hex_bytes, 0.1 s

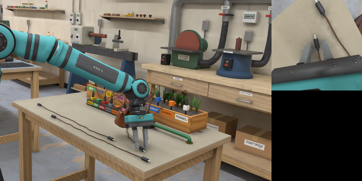R 53 483 1164, 15 93 -33, -91 0 -41, 29. Camera 505, 1 22 98, 100 -6 0

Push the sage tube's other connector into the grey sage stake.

800800800800800800BD9
